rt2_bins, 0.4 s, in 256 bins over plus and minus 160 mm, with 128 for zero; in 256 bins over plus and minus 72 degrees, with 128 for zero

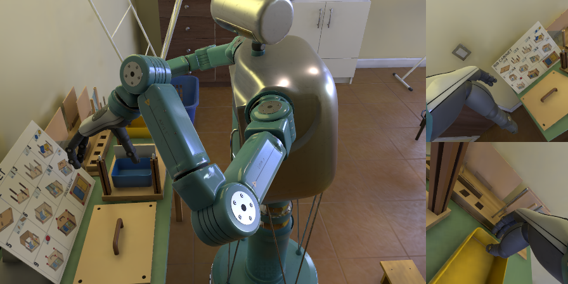R 583 -368 796, 0 0 -100, 100 -3 0, 26, tips 15 27 125, 24 68 125, 6 67 125. L 449 347 1139, 0 0 -100, -100 0 0, 96, tips 15 12 123, 21 -106 124, 4 -106 125. Base. Camera 246 951 1597, -2 -82 -57, -100 3 -1

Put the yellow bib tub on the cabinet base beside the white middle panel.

0 128 128 113 128 128 128 220 128 134 128 128 123 127 128 123 128 128 128 128 128 128 128 0 128 128 128 128 128 128 128 128 128 128 128 128
